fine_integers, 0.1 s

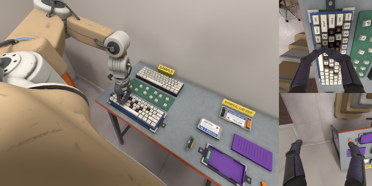R 327 -426 219, 0 0 -100, 0 100 0, 126, tips 0 -74 146, 0 74 147. L 268 391 51, 0 0 -100, 98 21 0, 0, tips 0 4 145, 0 -8 146. Base. Head 48 50. Camera 68 57 571, 43 48 -77, 74 -67 0
32741,-42580,21915,-15,-31385,-14,12610,0,-7438,14612,0,7363,14674,26759,39094,5096,19718,24442,11,0,0,439,14519,0,-759,14611,0,0,0,8369,8742

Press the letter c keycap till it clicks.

32650,-42502,22038,-13,-31387,3,12610,0,-7436,14613,0,7360,14675,28653,39113,6434,20242,24000,20,1113,0,1729,14525,0,-1624,14560,4,3,2,8350,8732
